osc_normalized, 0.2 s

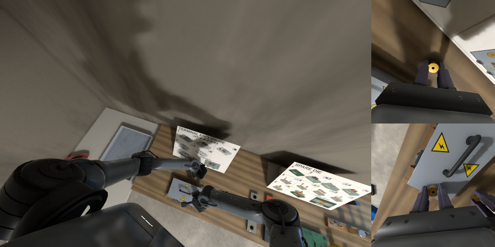R 175 -81 55, 0 0 -100, 51 86 0, 25. L 306 -4 17, 0 0 -100, 71 -70 0, 24. Base. Camera 210 35 1018, 35 24 -90, 57 -82 0

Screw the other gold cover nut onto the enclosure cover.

[0.000, 0.000, 0.000, 0.000, 0.000, 0.000, 1.00, -0.074, 0.031, 0.175, 0.001, 0.000, 0.176, 0.99, 0.000, 0.000, 0.000]
